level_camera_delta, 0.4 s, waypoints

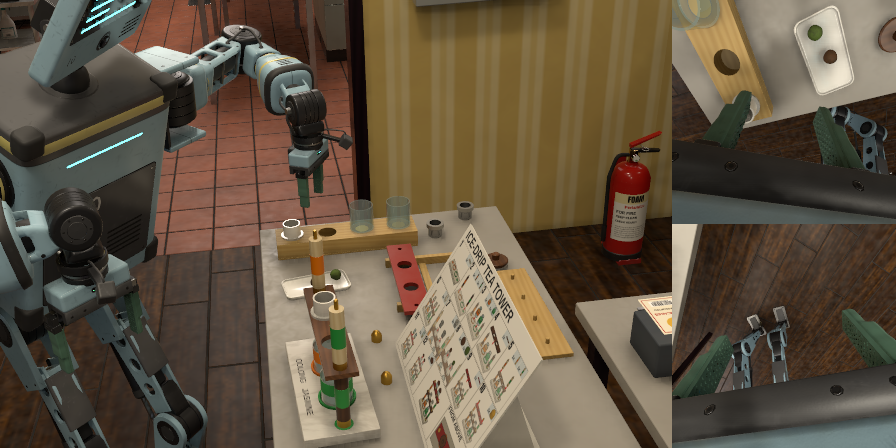R -385 738 1016, 0 100 0, -67 0 -74, 110. L -102 863 1714, -1 100 0, -38 0 -92, 64. Base. Camera 1055, -3 48 88, 100 6 0

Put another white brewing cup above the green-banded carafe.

R500500500 L441580585501489500500
